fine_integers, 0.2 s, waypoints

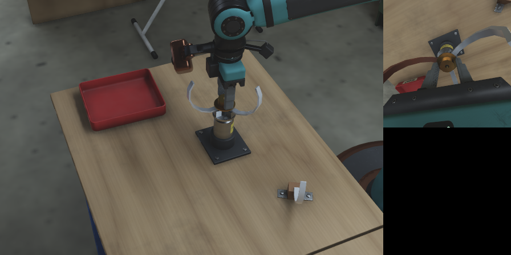R 591 -91 154, 0 0 -100, 0 100 0, 39. Camera 906 810 988, -18 -69 -70, -97 25 0
59147,-9072,15365,69,31408,38,3916

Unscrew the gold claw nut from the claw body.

59151,-9143,15352,7799,30430,35,4615
